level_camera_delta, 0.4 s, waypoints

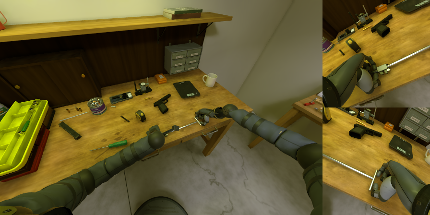R 251 619 465, -24 97 -10, -39 0 92, 11, tips 15 29 106, 17 66 108, 6 43 74, -10 41 66, -21 39 59. L -8 620 353, 22 97 9, 40 0 -92, 1, tips 17 -36 105, 20 -59 107, 6 -44 66, -10 -41 60, -21 -40 54. Head 3 46. Camera 615, 0 72 69, 100 0 0

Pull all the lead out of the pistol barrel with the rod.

R470510485499499500503t505497503i499502502m500500500r500500499l501500499 L501502502500501500499t503486493i501514492m500499496r500499497l500500498
